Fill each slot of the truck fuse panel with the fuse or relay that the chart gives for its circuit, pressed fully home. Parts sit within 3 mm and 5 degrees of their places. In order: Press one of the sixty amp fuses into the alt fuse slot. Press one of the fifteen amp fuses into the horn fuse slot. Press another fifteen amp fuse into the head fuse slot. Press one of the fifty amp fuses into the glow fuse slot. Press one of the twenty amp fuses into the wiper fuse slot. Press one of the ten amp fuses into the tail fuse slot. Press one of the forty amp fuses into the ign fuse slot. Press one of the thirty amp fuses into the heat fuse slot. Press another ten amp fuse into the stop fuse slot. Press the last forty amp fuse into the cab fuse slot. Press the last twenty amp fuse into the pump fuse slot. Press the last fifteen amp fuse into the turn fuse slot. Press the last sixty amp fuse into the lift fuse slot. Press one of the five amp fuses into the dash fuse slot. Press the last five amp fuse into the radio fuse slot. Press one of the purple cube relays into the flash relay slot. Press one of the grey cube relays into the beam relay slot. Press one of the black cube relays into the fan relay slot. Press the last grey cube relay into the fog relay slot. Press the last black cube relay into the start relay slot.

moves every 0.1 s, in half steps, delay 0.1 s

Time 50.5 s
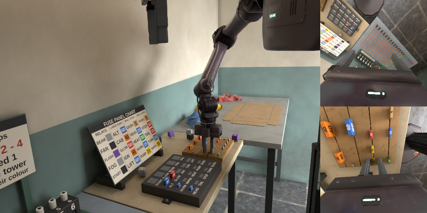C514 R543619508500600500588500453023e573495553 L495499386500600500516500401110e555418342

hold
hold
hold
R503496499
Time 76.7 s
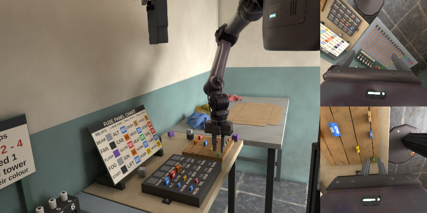C514 R553615503499600500588501453023e576493555 L495499386500600500516500401110e555418342

R503520499
R503520499
R503514499500500500477
hold
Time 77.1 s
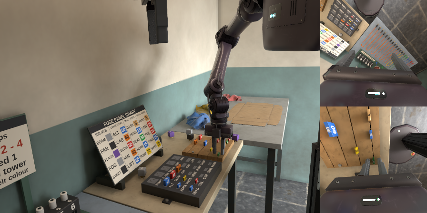C514 R553619503499600500588501453023e576495554 L495499386500600500516500401110e555418342

hold
hold
hold
hold
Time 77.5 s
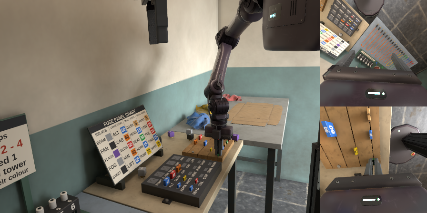C514 R553619503499600500588501453004e576496554 L495499386500600500516500401110e555418342

R503496499
R503482499
R499466497
R492460488
